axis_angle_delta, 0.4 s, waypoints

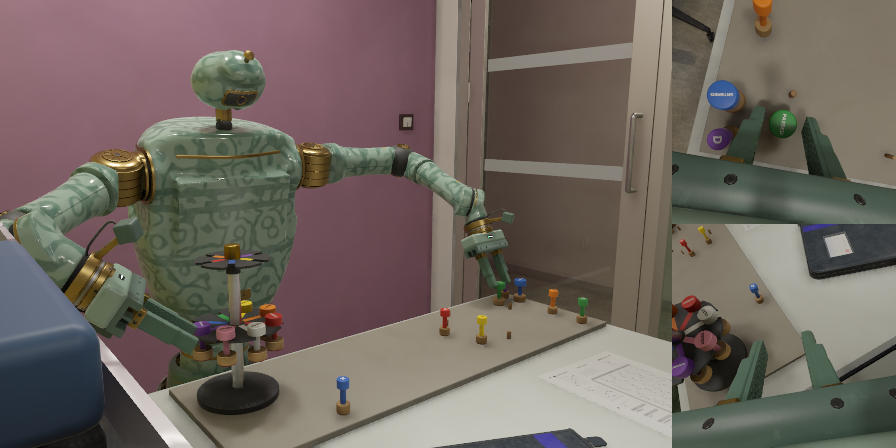R 657 -316 192, 27 76 -60, 94 -34 0, 36. L 479 540 72, 49 0 -87, 0 -100 0, 40. Base. Camera 1327 -560 458, -80 58 -18, 59 81 -1

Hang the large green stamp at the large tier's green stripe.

right position: 0.0 0.0 0.0; rotation: -0.52 -0.83 0.21 0.3
left position: 0.0 -0.5 1.0; rotation: -0.01 -0.69 -0.72 0.7; gripper: 2.5
base: 0.0 0.0 0.0
